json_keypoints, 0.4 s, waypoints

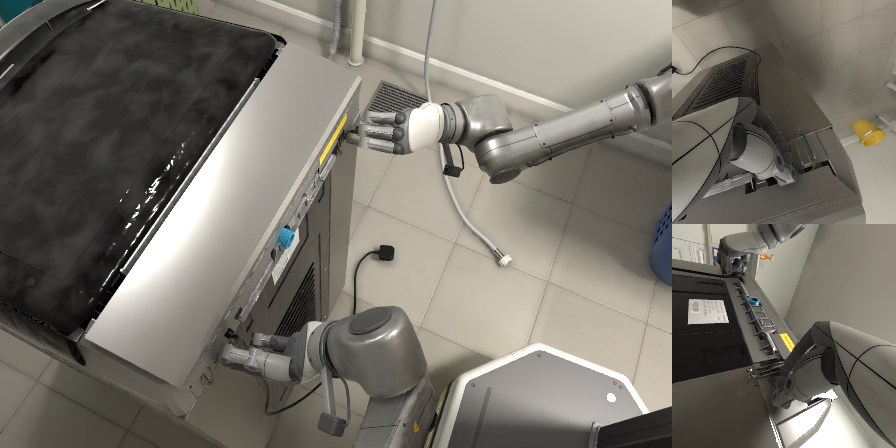R 622 -221 -8, 97 18 -18, -1 73 68, 0, tips 18 42 122, 19 59 124, 7 49 67, -11 46 60. L 643 165 -10, 97 24 -7, 6 8 100, 0, tips 18 -42 122, 19 -59 123, 7 -47 74, -11 -44 65. Base. Camera 453 276 718, 16 -42 -89, -93 -38 2
{"right": {"points": [505.9, -243.6, 13.6, 622.0, -228.7, -14.7, 621.8, -214.1, -1.0], "thumb": [18.3, 42.3, 122.4], "index": [19.2, 59.2, 123.7], "middle": [7.0, 48.6, 67.3], "ring": [-11.0, 46.4, 60.2]}, "left": {"points": [526.9, 135.9, -1.5, 643.7, 165.5, -0.2, 642.6, 163.9, -20.2], "thumb": [18.2, -41.8, 122.3], "index": [19.3, -58.8, 123.5], "middle": [7.0, -47.1, 73.6], "ring": [-10.7, -44.4, 65.3]}, "base": [0.0, 0.0, 0.000]}

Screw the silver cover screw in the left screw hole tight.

{"right": {"points": [501.1, -243.6, 12.2, 617.2, -228.8, -16.6, 616.9, -212.9, -0.8], "thumb": [17.1, 36.5, 122.5], "index": [18.3, 64.8, 123.8], "middle": [7.0, 48.1, 69.3], "ring": [-11.0, 45.9, 62.2]}, "left": {"points": [530.0, 134.4, -12.9, 646.5, 162.8, -1.9, 645.7, 166.4, -21.6], "thumb": [19.7, -60.4, 114.2], "index": [23.4, -41.3, 113.1], "middle": [7.0, -47.1, 73.1], "ring": [-10.7, -44.3, 65.2]}, "base": [-0.1, 0.1, 0.000]}
